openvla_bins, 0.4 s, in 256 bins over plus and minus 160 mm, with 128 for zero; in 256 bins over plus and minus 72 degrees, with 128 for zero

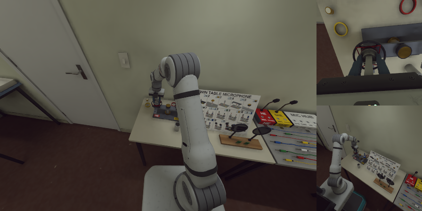R -12 -31 864, -1 70 72, 98 15 -13, 33. Base. Camera 738, 0 -69 -72

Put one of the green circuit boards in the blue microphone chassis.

128 128 128 128 128 128 96 128 128 128
